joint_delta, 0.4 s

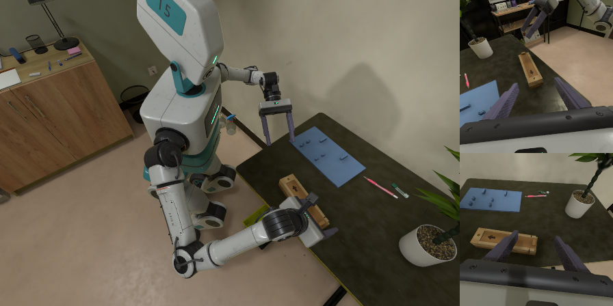R joints 39 49 -10 107 -106 82 -11, 566 -264 161, 58 48 -66, 64 -77 0, 90. L joints 43 48 -36 135 -105 64 3, 408 28 154, 34 -77 -54, -91 -41 1, 90. Torso joints 217. Base. Camera 358 -596 855, -16 59 -79, 97 23 -2

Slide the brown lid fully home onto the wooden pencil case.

done
